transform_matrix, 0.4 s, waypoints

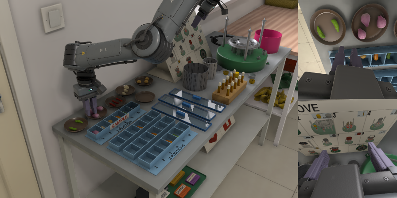R 349 -278 255, 48 -7 -87, 8 -99 12, 94. L 409 439 72, 0 -1 -100, -29 -96 1, 17. Base. Camera -356 1075 739, 51 -67 -53, -80 -60 0
right matrix: 0.873 0.077 0.481 0.349 0.127 -0.989 -0.073 -0.278 0.470 0.125 -0.874 0.255; gripper: 0.094
left matrix: 0.956 -0.293 -0.003 0.409 -0.293 -0.956 -0.011 0.439 0.001 0.012 -1.000 0.072; gripper: 0.017
base: 0.000 0.000 0.000

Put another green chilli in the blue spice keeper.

right matrix: 0.874 0.078 0.480 0.349 0.127 -0.989 -0.072 -0.277 0.470 0.124 -0.874 0.256
left matrix: 0.976 0.218 0.000 0.465 0.218 -0.976 -0.004 0.463 -0.001 0.004 -1.000 0.072
